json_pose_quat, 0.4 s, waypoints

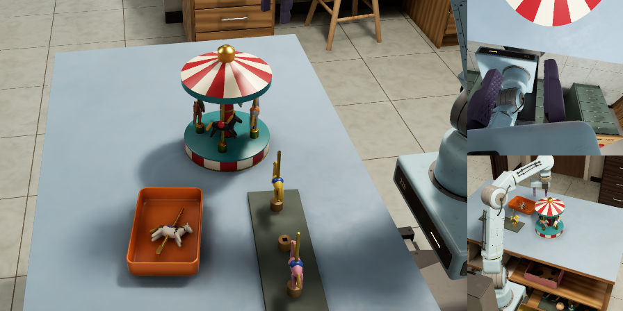R 511 -93 1136, 1 0 -100, 39 -92 0, 50. Camera 749 939 1622, -13 -77 -62, -99 17 0
{"arm": {"position": [0.511, -0.093, 1.136], "rotation": [0.001, 0.980, 0.198, 0.004], "gripper": 0.050}}

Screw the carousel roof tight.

{"arm": {"position": [0.503, -0.091, 1.136], "rotation": [0.000, 0.977, 0.213, 0.001]}}
